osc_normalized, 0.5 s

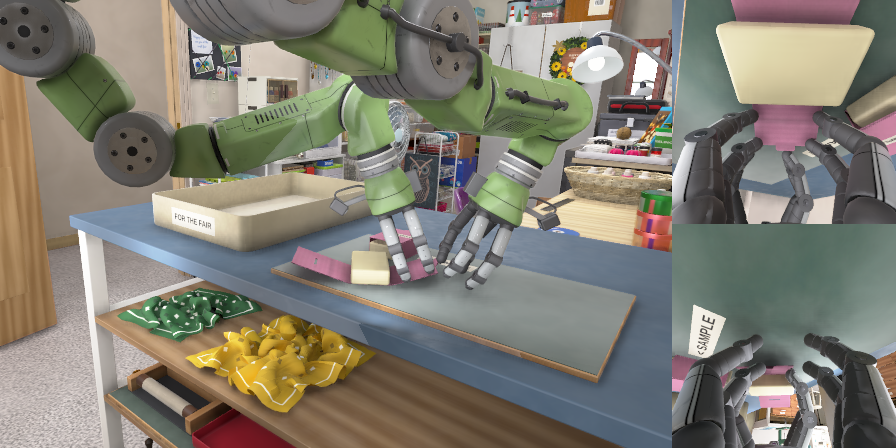R 546 -69 878, -35 26 -90, -60 -80 0, 45, tips 18 -31 147, 18 30 147, -18 30 147, -18 -31 147. L 510 -12 877, 30 -23 -92, 60 80 -1, 60, tips 18 39 147, 18 -36 146, -18 -33 146, -18 34 146. Base. Camera 15 -522 1117, 54 80 -25, 83 -56 2

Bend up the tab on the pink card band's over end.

[-0.022, 0.017, 0.018, 0.021, 0.017, -0.001, 0.29, 0.000, 0.000, 0.000, 0.000, 0.000, 0.000, 0.000, 0.000, 0.000, 0.000, 0.000, 0.000, 0.000, 0.000, 0.000, 0.000, 0.000, 0.000, 0.09, 0.000, 0.000, 0.000, 0.000, 0.000, 0.000, 0.000, -0.008, -0.001, 0.000, 0.007, -0.001, 0.000, 0.000, 0.000]
